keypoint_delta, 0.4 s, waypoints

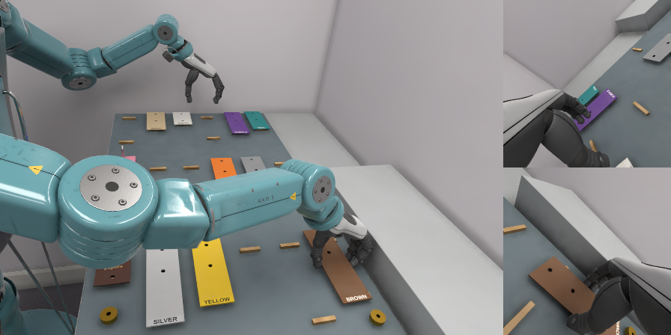R 206 486 479, 0 100 0, 96 0 27, 53, tips 16 15 125, 21 82 126, 4 83 125. L -109 409 1040, 0 100 0, -97 0 -24, 65, tips 15 -7 124, 22 -86 126, 4 -87 126. Base. Camera 512, 5 52 85, 99 -10 0

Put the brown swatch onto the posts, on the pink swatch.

R497482502514499503485500495t501507500i500495500m500497500 L500500500496500499505500501t500500500 B500500500
